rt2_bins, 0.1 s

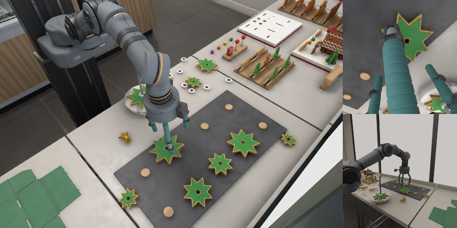R 710 -1 76, 5 10 -99, -19 -98 -11, 109. Base. Camera 1048 -294 725, -48 42 -77, 69 72 -3

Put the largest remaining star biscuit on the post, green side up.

0 129 128 128 128 129 128 38 128 128 128
